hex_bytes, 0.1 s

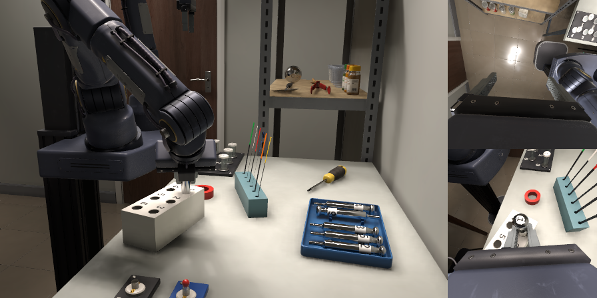R -80 257 758, -9 69 71, 99 1 12, 18. L -149 -95 1664, 0 100 0, -13 0 -99, 110. Base. Camera 362, 0 25 97, 100 0 0

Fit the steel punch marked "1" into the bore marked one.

7DB800825800800800FF2800800800800800800000800800800
